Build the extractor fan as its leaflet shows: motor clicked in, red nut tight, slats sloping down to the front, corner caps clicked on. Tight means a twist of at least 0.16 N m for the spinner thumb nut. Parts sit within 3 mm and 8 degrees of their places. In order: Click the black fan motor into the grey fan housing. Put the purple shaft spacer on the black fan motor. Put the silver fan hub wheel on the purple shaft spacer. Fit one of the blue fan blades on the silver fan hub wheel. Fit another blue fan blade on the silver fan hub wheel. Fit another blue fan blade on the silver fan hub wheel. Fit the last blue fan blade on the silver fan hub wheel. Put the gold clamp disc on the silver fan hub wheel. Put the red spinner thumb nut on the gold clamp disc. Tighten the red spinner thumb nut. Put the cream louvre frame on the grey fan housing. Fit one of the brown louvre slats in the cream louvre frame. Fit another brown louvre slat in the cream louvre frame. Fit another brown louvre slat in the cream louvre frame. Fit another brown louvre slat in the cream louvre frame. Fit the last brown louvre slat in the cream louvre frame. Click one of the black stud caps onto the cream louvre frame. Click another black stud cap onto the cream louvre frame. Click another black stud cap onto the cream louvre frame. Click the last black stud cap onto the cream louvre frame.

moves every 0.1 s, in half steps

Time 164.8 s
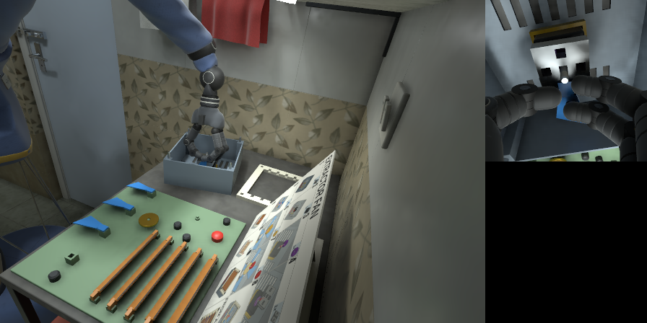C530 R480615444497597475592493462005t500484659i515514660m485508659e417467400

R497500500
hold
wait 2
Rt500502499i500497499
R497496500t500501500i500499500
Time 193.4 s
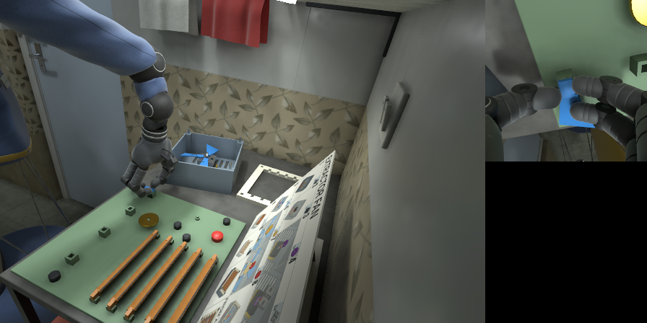C530 R444623409484599505439495421009t500484659i515515661m485515660e385483340

Rt500498500i500500499m500496501
Ri500500499m500496500
Rm500495500
R497498500m500496501
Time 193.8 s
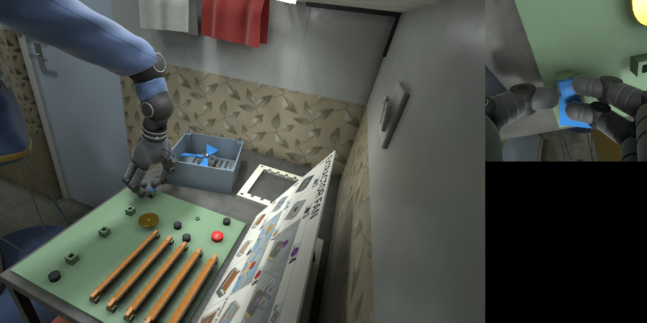C530 R444623409485599505439495421008t500482659i515515660m485509660e385483340

Rt500502499m500501500
Rt500504498i500497499m500500499
Rt500505498i500496499m500500499
hold
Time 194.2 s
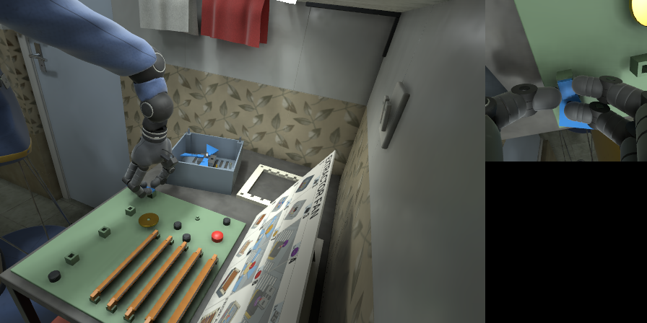C530 R444623409485599505439495421006t500484658i515515660m485509659e385483340

hold
Ri500496498
Rt500504499m500499500
hold
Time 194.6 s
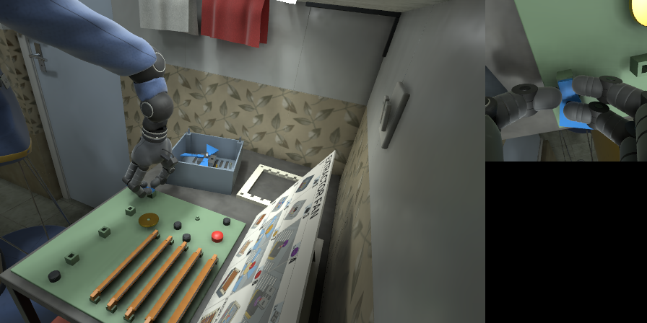C530 R444623409485599505439495421005t500484658i515515660m485508659e385483340

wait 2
R497496500
R497490500
R497484500
R497478500
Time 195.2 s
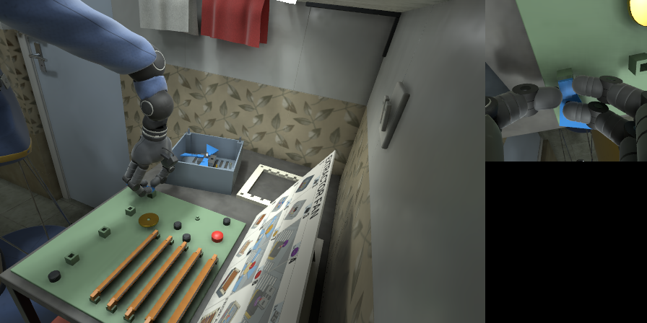C530 R444622409485599505439495421005t500484659i515515661m485508659e384482340

R497474500
R499468501500502500500
R501462504500506500500t500504498i500494498m500499500
R505450509499516499500
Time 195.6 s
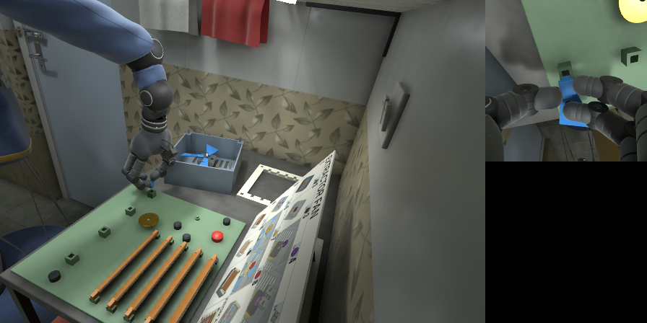C530 R445615409485599505438495422005t500485659i515516661m485507659e381479340

R511436514496528498500
R519426520493540498500
R525426526492550497500e498478518
R528438529492560497500
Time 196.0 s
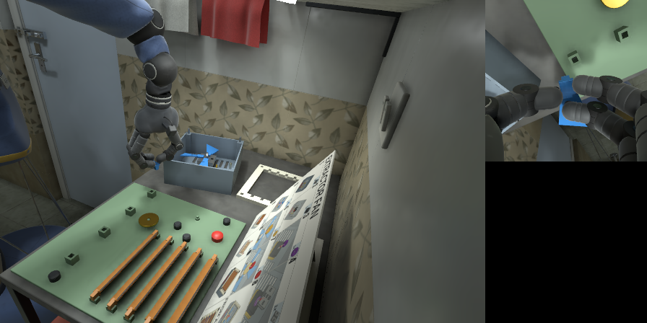C530 R449601414489599504418493444004t500485659i515516661m485507659e378474343

R530450532493564496500
R532470530493564496500
R533486532494566494500
R532498533494568494500
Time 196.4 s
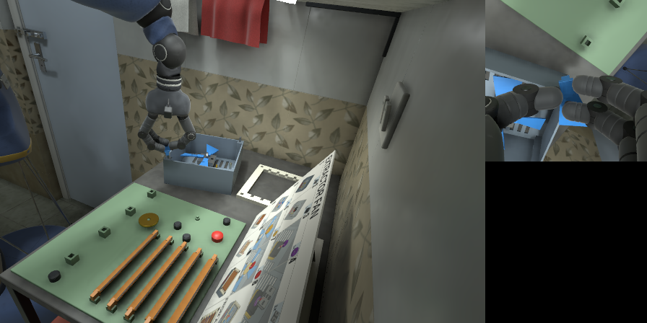C530 R457594421494600503401495491004t500485659i515516661m485507659e383475346

R532504533496568493500
R530508532497566494500
R530508532499566493500
R533510532499568493500
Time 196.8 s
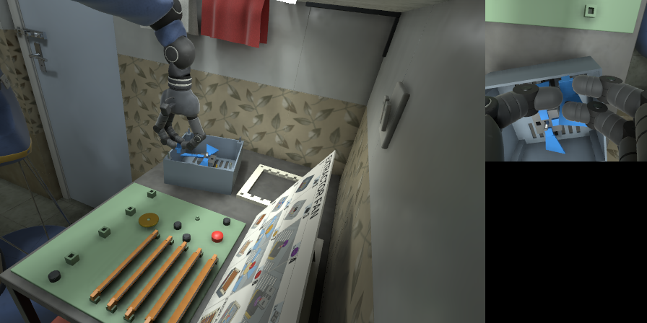C530 R465596428500600501409500542004t500485659i515516661m485507659e392479349

R533510532500566492500e538518516
R532510533502566490500
R530510532502568490500
R530510532503568492500
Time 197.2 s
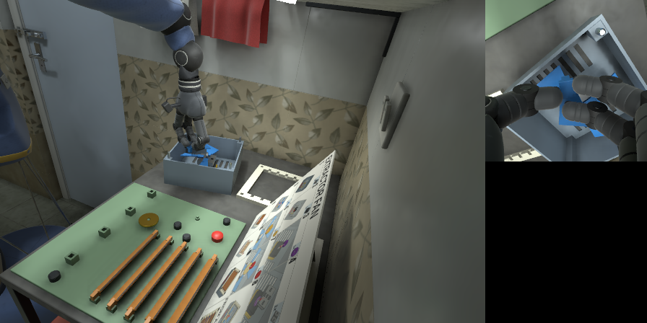C530 R473599435507600499443504582004t500485659i515516661m485507659e400482354

R532510533506566492500
R533510532506566489500
R530510532506566489500
R530512532507564490500
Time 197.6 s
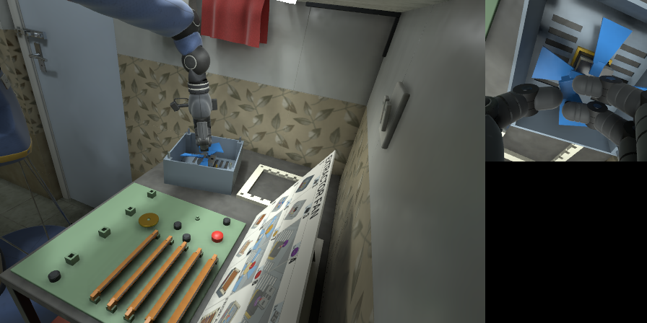C530 R480602441512599498485504599004t500485659i515516661m485507659e407485360

R529516530509562492500
R525520526509552492500
R519524520507542490500
R512522513504530493500
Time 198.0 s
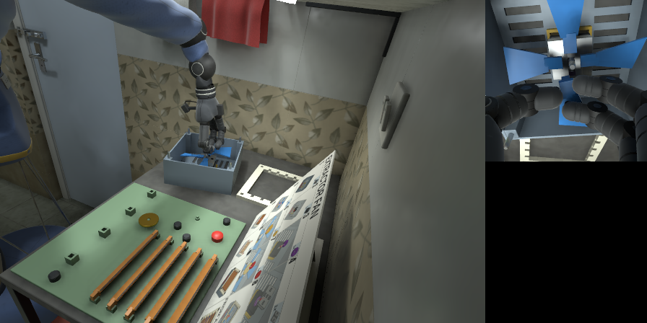C530 R487607448518598497532498595004t500485659i515516661m485507659e414487365

R504520507503516497500
R501510504503506497500
R499504501501502499500
hold
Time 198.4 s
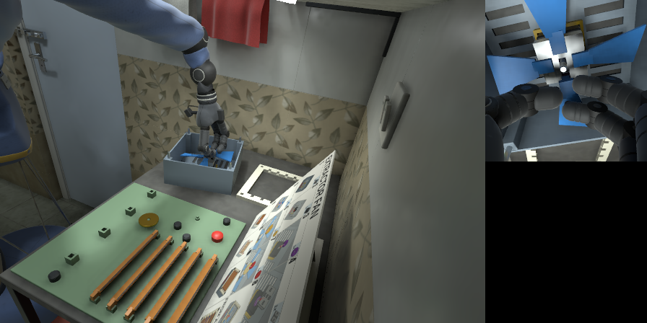C530 R488611449519598496539496592004t500485659i515516661m485507659e416489366

hold
hold
R497498500
R497500500501498499500
R497504500t500503498i500493496
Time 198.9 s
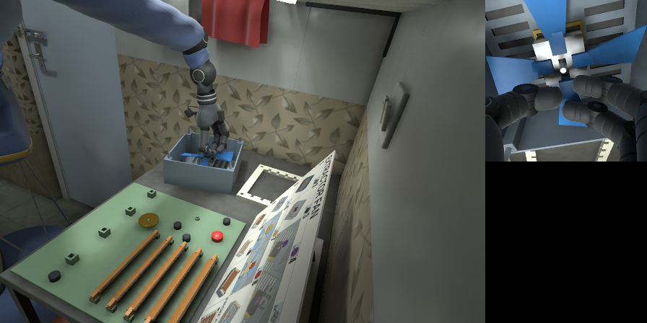C530 R488611449519598497539495592004t500485659i515516661m485507659e416490365

R497506500501498499500
R497508500501498499500
R497508500
R496508498504500499500
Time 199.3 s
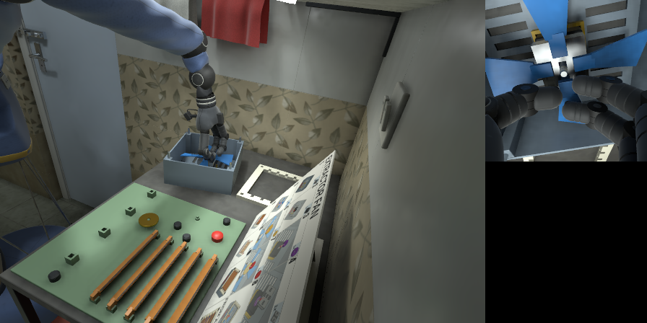C530 R488613449520598498537494593004t500484659i515515661m485507659e416492364

R496508498504502499500
R496506498503502497500
R497502500503502497500
R497500500
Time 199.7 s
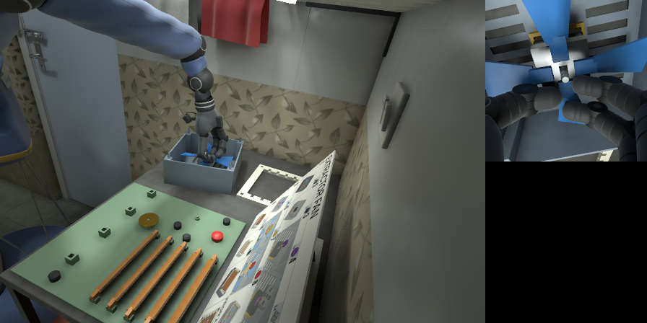C530 R488615449521598501539491592004t500484659i515515661m485507659e416495361

hold
hold
R497498500t500502499i500497499
Rt500501500i500500501
R497496500t500498500i500502500m500502500
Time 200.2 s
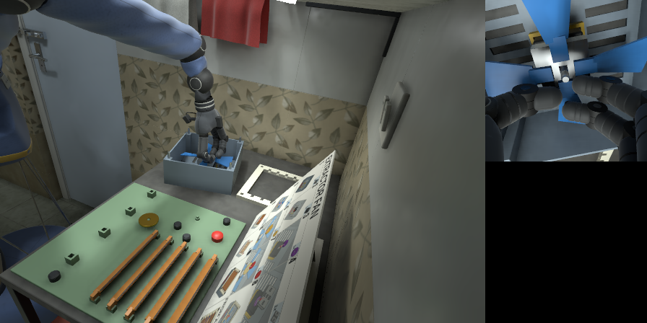C530 R488615449521598501539491592004t500484659i515515661m485507659e416495360

R497494500t500497500i500503500m500503500
R497494500t500495500i500505499m500505500
R497492500t500495500m500509501
R496484498t500498500i500501500m500509501
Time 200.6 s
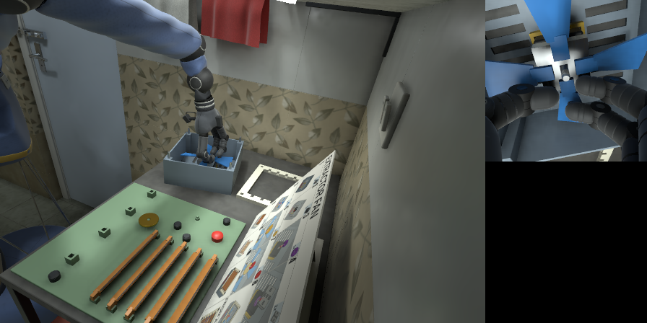C530 R488615449521598501539491592011t500481659i515519661m485510659e415495360

R494476497i500499500
R489466486
R484458471500500503500t500497500i500502500m500505501
R473458454500500506500t500489500i500511500m500512500
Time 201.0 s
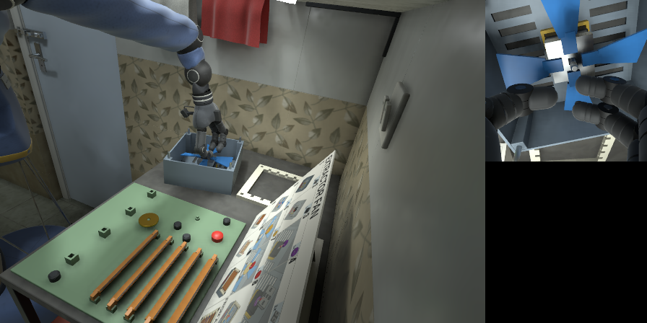C530 R486608445520598501539491592017t500479659i515519660m485518660e411494356

R463464438498500507500t500485500i500516500m500516500e453484462
R459476428498498507500e436446476
R457482423497498508500e430438481
R453490415497500508500e436470467
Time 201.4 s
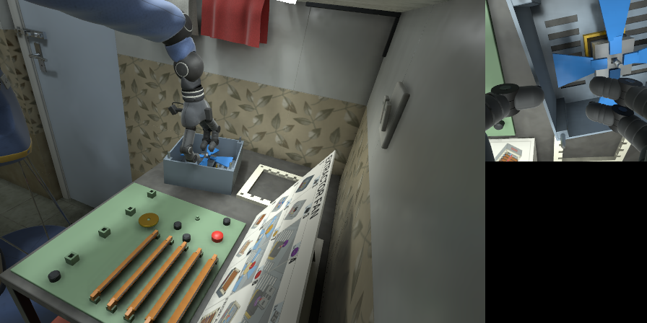C530 R478603430515599501538493592046t500465659i515534661m485533660e398485349

R451498411497500508500e440496455
R451506408498500510500e445502453
R450512410498500510500e446502460
R451520414497500508500e450500468
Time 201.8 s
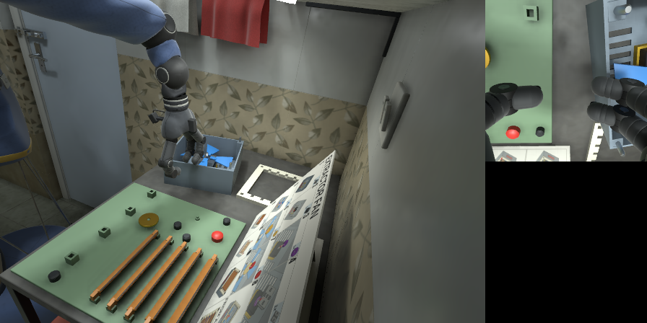C530 R469604412510600501538495592048t500464659i515535661m485534660e383485338

R452526418497500508500
R455534418497500508500
R458538421497500508500
R461536430498500507500
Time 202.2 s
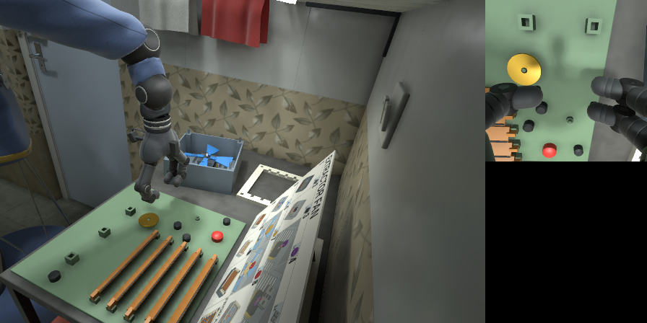C530 R458612391503600500538499592048t500464659i515535661m485534660e372485332

R465530440497498506500
R473520457
R481512471497500503500
R489506483
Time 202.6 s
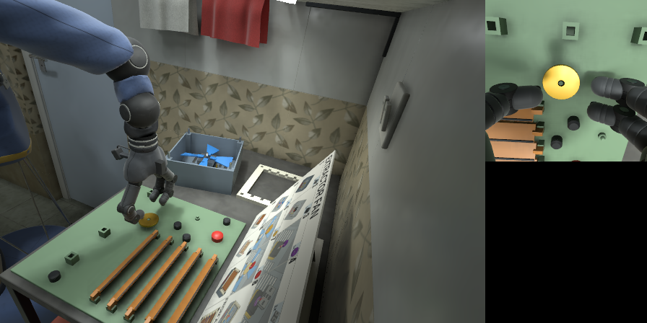C530 R452618381500600499537501593048t500464659i515535661m485534660e367484329

R496502493
hold
hold
hold
hold
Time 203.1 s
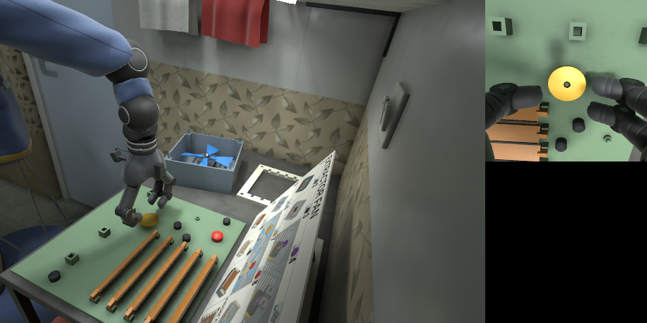C530 R452619380500600498538502593048t500464659i515535661m485534660e367484329

hold
R497498503
hold
hold
R497504500
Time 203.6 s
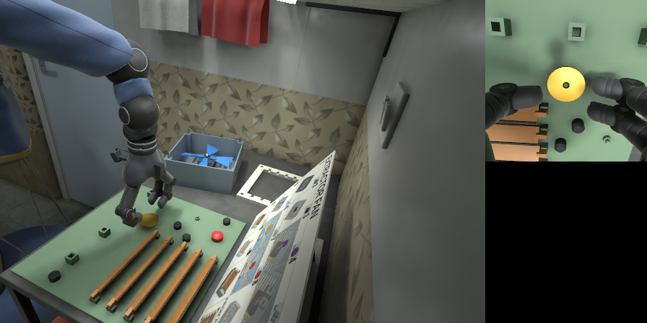C530 R452619380500600498538502593048t500464659i515535661m485534660e368484329

R499514499501500501500
R499522499503500500500
R499526499
R497518500
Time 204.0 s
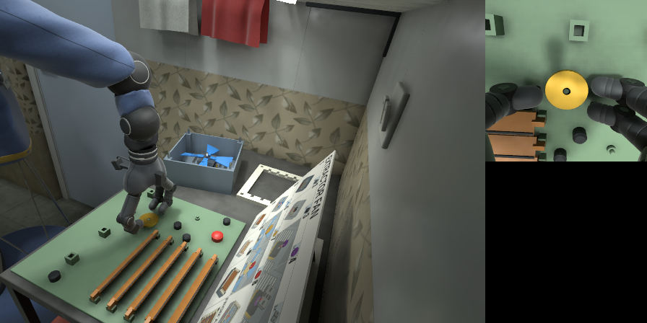C530 R452625380499600499538501593048t500464659i515535661m485534660e369487328

R496510501
R496502501
hold
hold
Rt500504500i500495500m500495500
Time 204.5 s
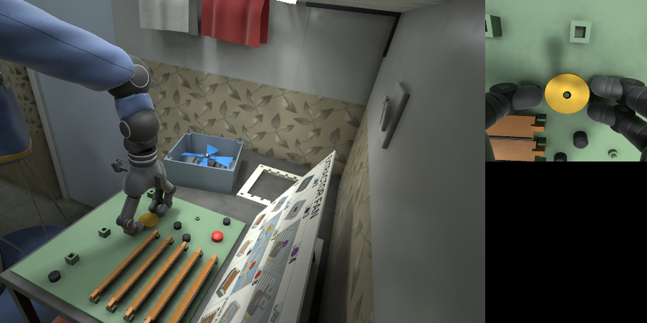C530 R452626380499600499538501593048t500464659i515535661m485534660e370488328

hold
Rm500495500
Rt500506500i500494500m500495500
Rt500501500i500494500m500495500
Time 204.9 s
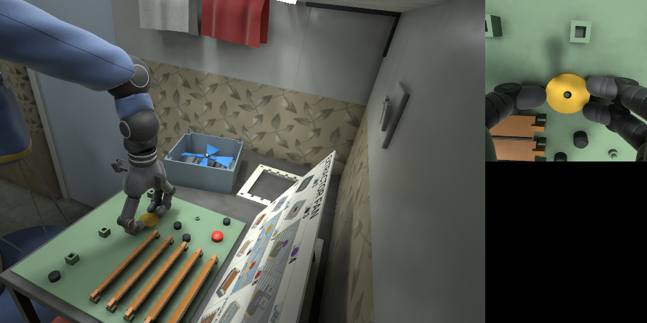C530 R452625379499600499538501593039t500468659i515529661m485529660e370488328

Rm500499500
Rt500502499i500499499m500499499
Rt500504498i500498498m500498499
Ri500499498
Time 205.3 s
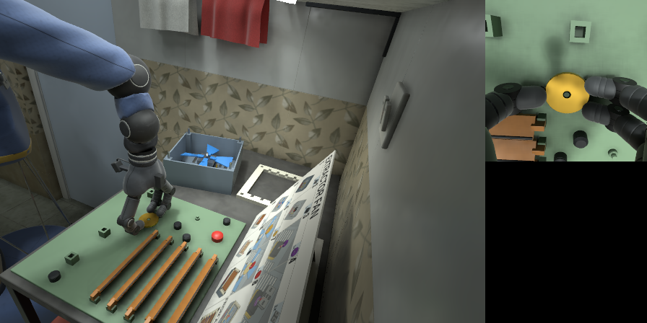C530 R452625380499600499538501593038t500468659i515528660m485529660e370488328

Rt500505499i500497499m500497499
Rt500505499i500497499m500496499
hold
hold
hold
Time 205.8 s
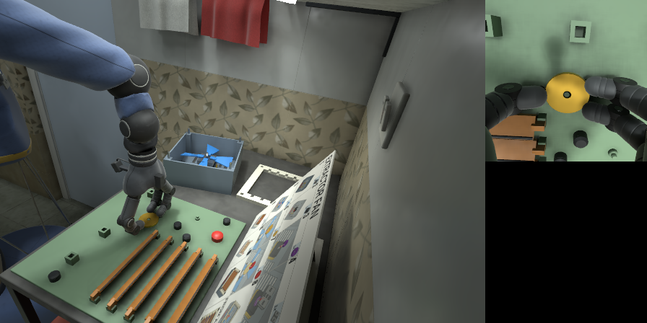C530 R452625380500600499538501593038t500468659i515528660m485529660e370488328

R497496500
R499492501
R499486501
R500478506500498500500
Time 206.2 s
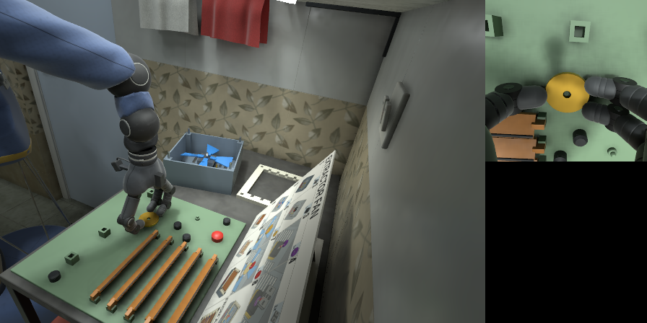C530 R452624380499600499538501593038t500468659i515528660m485529660e369487328

R501470513500492500500
R508464526500480500500
R515458541500468500500
R524452560500456500500e536484529
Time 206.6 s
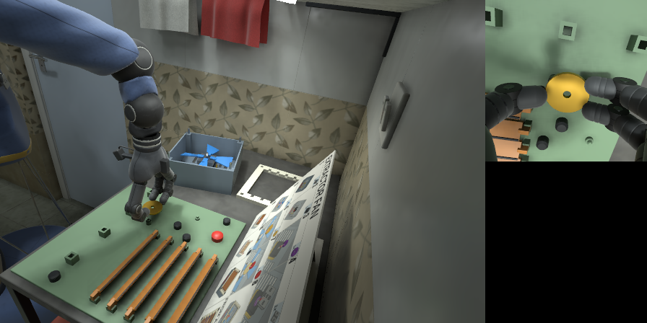C530 R454617385500600499523501597037t500468659i515528660m485529660e371484331

R529448571500446500500e544480538
R532448580500440500500
R533450584500438500500
R533454584500436500500
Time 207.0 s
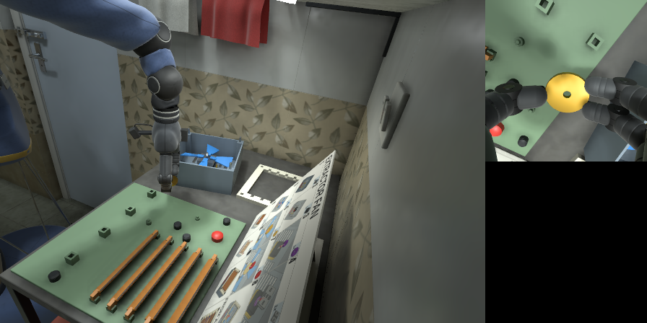C530 R462607402500600499479501598037t500469659i515528660m485529660e381479341

R533462584501436501500
R533472584503436500500e551480559
R532482586501436499500
R532492586501436499500
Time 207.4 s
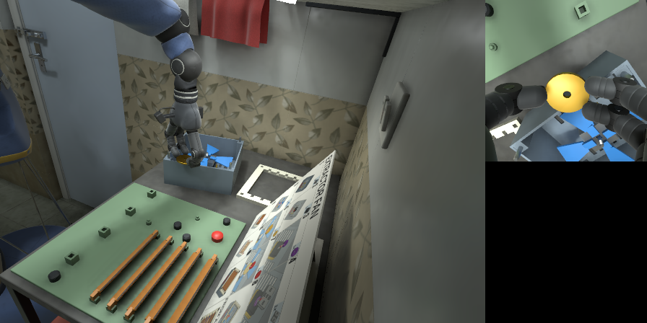C530 R470601421499600498434501575037t500469659i515528660m485529660e392473355

R535502586503436500500
R535512583503438500500
R532516577501440499500
R527518569501446499500
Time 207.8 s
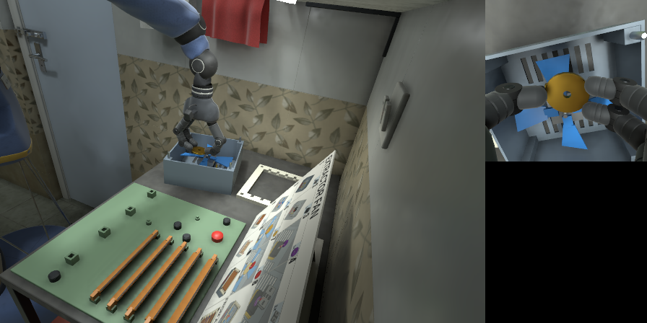C530 R477604440499600498407499536037t500468659i515528660m485529660e404470372

R521518557503456497500
R513516540503470497500
R509510524501482499500
R504504513501490499500
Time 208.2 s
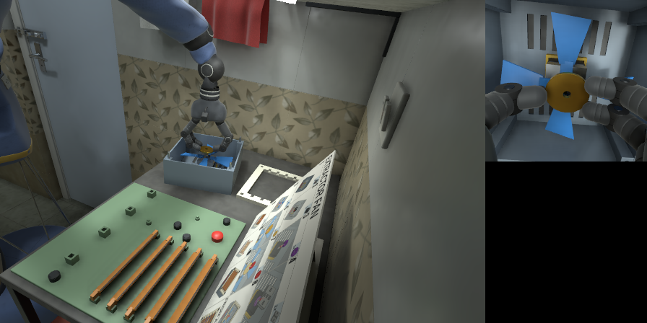C530 R482608450499600498401499511037t500469659i515528660m485529660e410469382

R498502504
R497498500
R499496499501500499500
hold
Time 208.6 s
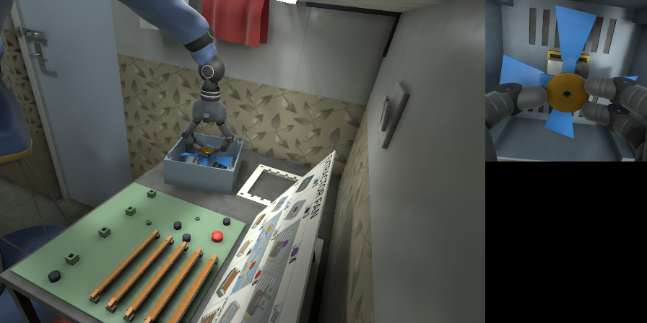C530 R482609451500600499400500509037t500469659i515528660m485529660e410469382

hold
hold
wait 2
R496496498
hold
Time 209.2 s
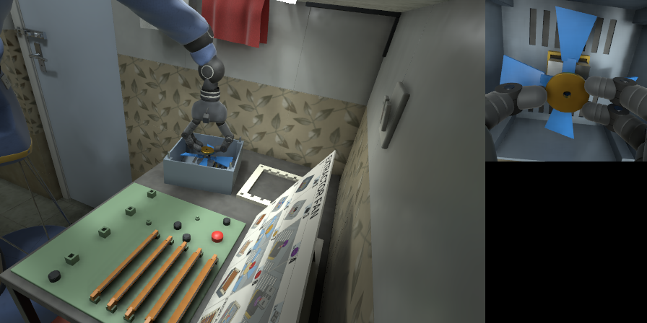C530 R482609450500600499400500509037t500469659i515528660m485529660e410470382

hold
hold
R499498501501500499500
R499500501503500497500
R497502500503500497500
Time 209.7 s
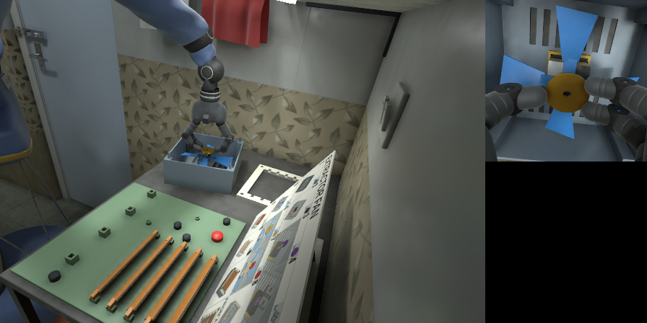C530 R482609450501600500400501509037t500469659i515528660m485529660e410470380

R497504503504500496500e503508492
R497506503e506508494
R496508501t500505497i500498500m500496498e510512496
R497510500
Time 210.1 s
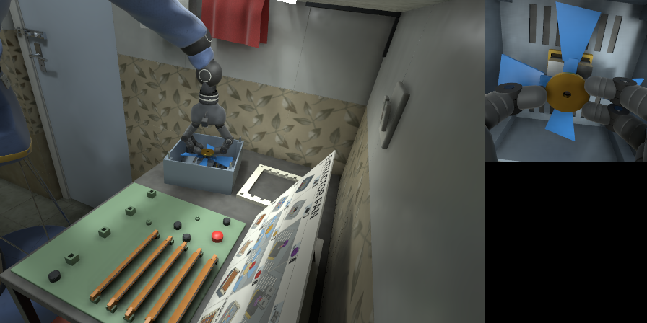C530 R482611451502600502400502509037t500469659i515528660m485529660e410471379

R497510500
R497506500
R497502500
R497500500
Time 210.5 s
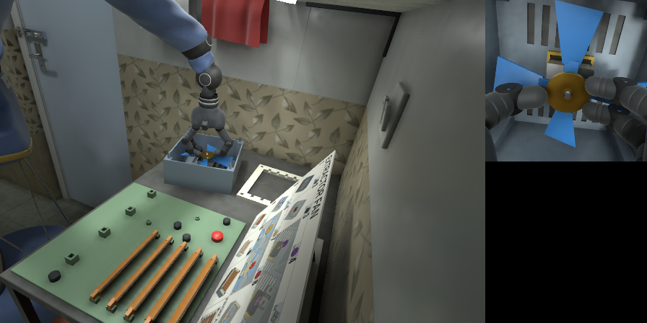C530 R482614451502600502400502509038t500469659i515529661m485529660e411472379

hold
hold
hold
Rt500502499i500499500m500497499
Rt500500501i500499500m500499500
